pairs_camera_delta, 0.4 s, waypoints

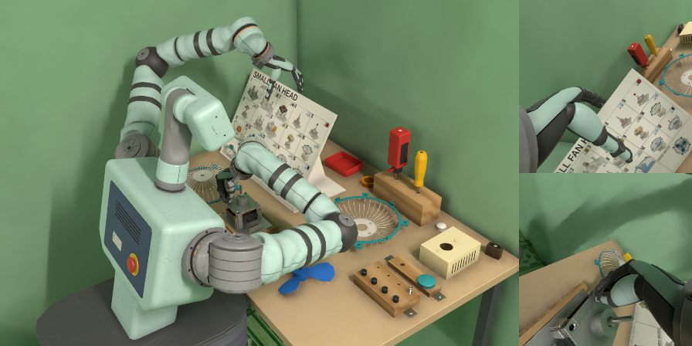R -86 69 1617, 3 83 55, -67 -39 63, 0, tips 13 33 105, 20 46 106, 5 47 105. L 68 -223 1636, 5 84 54, -92 25 -30, 81, tips 13 10 103, 18 -89 104, 3 -90 105. Base. Camera 1006, -5 -84 -54

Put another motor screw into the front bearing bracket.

R: position x=+0 y=+0 z=+0 rotation rx=+0.1 ry=+0.1 rz=-0.1 grip=+2 thumb thumb_x=+0 thumb_y=-3 thumb_z=-1 index index_x=+0 index_y=+4 index_z=+0 middle middle_x=+0 middle_y=+3 middle_z=+0 | L: position x=+0 y=+0 z=+0 | base forward=+1 left=-1 turn_left=+0.1
